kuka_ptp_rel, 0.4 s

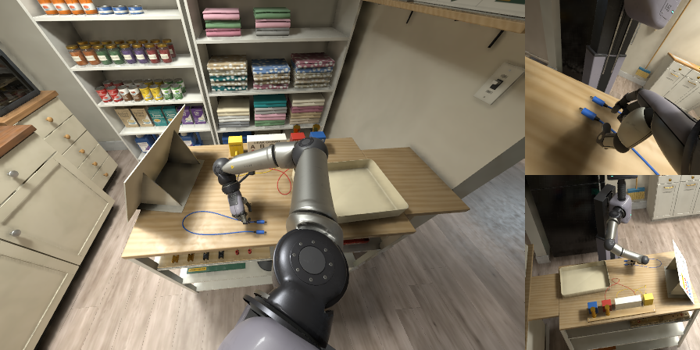R joints 89 76 66 98 120 96 87, 292 -311 888, -40 -23 -89, -49 87 -1, 12, tips 14 22 91, 14 57 92, 6 37 63, -9 34 55. Torso joints 803. Base. Head -58 49. Camera 92 -69 1473, 34 -56 -75, -85 -52 0

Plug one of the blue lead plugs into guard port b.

PTP_REL {A1 -1.23, A2 0.25, A3 0.76, A4 0.16, A5 -0.38, A6 -0.02, A7 -0.23}
